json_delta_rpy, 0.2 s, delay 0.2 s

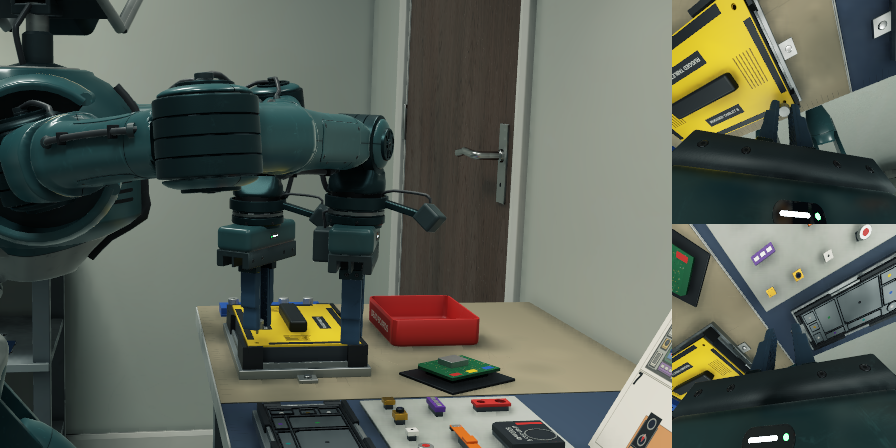R 388 -252 96, -1 -1 -100, -29 -96 1, 23. L 300 -93 73, 1 0 -100, -63 -78 -1, 14. Base. Camera 160 -1318 371, 19 97 -14, 98 -19 3

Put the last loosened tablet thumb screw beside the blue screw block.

{"left": {"position": {"x": 5.2, "y": 42.1, "z": 4.7}, "rotation": {"roll": 0.2, "pitch": 0.3, "yaw": 5.0}, "grip": 0.07}}
